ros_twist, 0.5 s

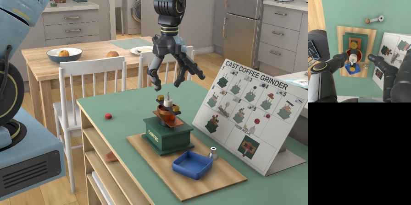R 719 188 1014, 0 0 -100, 99 -17 0, 55, tips 0 -45 176, 30 125 157, 0 34 178, -30 124 157. Camera -69 -703 1445, 58 71 -39, 78 -63 0

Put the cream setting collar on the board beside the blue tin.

twist: {linear: {x: -0.052, y: -0.055, z: -0.017}, angular: {x: 0.00, y: 0.01, z: -0.10}}
gripper: {position: 0.044}
thumb: {thumb_x: 0.000, thumb_y: 0.007, thumb_z: -0.001}
index: {index_x: 0.000, index_y: -0.002, index_z: 0.001}
middle: {middle_x: 0.000, middle_y: -0.006, middle_z: -0.001}
ring: {ring_x: 0.000, ring_y: 0.001, ring_z: 0.002}
